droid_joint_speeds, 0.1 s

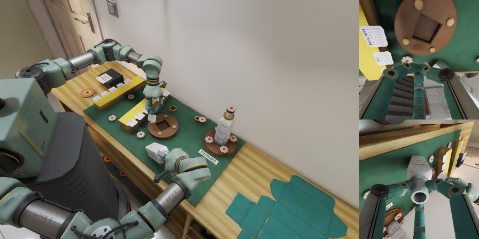R joints 89 34 -89 72 -75 95 93, 536 -95 196, -28 66 -70, 8 74 67, 23, tips 0 -19 145, 16 11 146, -17 11 146. L joints 86 47 -82 97 -112 103 4, 505 205 150, -6 -27 -96, 97 -23 0, 0, tips 0 5 146, 7 -6 147, -9 -6 145. Torso joints 325. Base. Camera 492 -510 898, 14 65 -75, 99 -16 4

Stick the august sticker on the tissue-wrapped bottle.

[0.00, 0.00, 0.00, 0.00, 0.00, 0.00, 0.00, 0.94, 0.000, 0.000, 0.000, 0.000, 0.000, 0.000, 0.000, 0.000, 0.000, -0.27, 0.10, 0.30, 0.35, 0.19, -0.59, -0.80, 1.00, 0.000, 0.000, 0.000, 0.000, 0.000, 0.000, 0.000, 0.000, 0.000, -0.003, 0.000, 0.000, 0.00]
